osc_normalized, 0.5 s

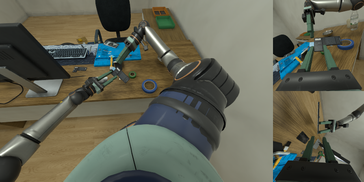R 447 -312 206, 12 84 -53, -14 55 83, 29. L 431 -234 163, 1 -99 -15, -96 3 -27, 33. Camera 84 -51 599, 33 -38 -86, -76 -65 0

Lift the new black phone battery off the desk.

[0.029, 0.037, -0.027, -0.023, -0.045, 0.084, 0.29, -0.005, -0.008, 0.004, -0.007, -0.006, -0.018, 1.00]
